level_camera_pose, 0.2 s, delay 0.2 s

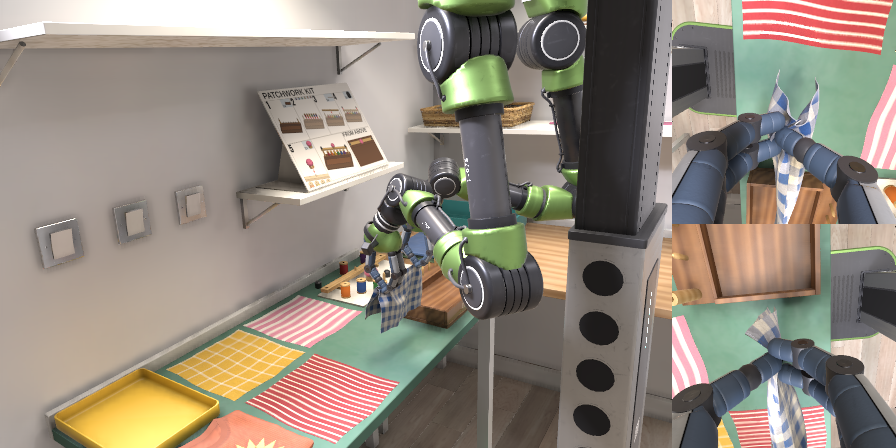R 182 483 1283, 1 100 1, 80 0 -60, 0, tips 0 -10 141, 12 -4 144, -12 1 142. L 82 484 1148, 1 100 0, -80 0 60, 0, tips 0 1 143, 12 -8 146, -12 -8 145. Base. Camera 670, -2 28 96, 100 6 0
R546621571501600501580500440000t500500500i500500500m500500500 L521621537501600500420500560000t500500500i500500500m500500500 B500500500

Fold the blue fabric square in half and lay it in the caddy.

R547621571501600500580500440000t500525485i500476485m500484490 L522621538500600500420500560000t500470477i500529483m500525486 B467406501
